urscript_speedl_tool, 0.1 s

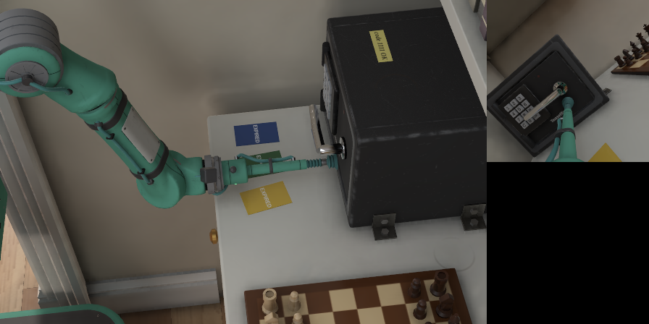R 116 1124 929, 99 0 10, 9 50 -86, 40. Camera 2021, -3 77 64, 100 5 0

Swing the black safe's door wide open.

speedl(in_tool([0.068, 0.086, -0.001, 0.00, 0.00, 0.00]), a=5)
rq_move(0)
